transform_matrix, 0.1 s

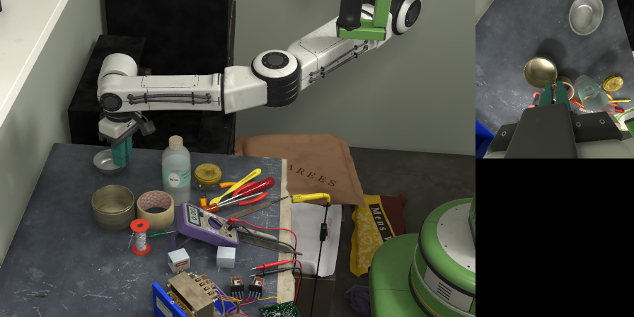R 917 258 911, 2 0 -100, -44 -90 -1, 10. Camera 600 1589 1996, 3 -78 -62, -100 -7 4
matrix: 0.898 -0.439 0.020 0.917 -0.439 -0.899 0.001 0.258 0.018 -0.010 -1.000 0.911; gripper: 0.010

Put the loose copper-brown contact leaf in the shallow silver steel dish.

matrix: 0.906 -0.422 0.030 0.940 -0.423 -0.906 0.002 0.207 0.027 -0.014 -1.000 0.910; gripper: 0.008
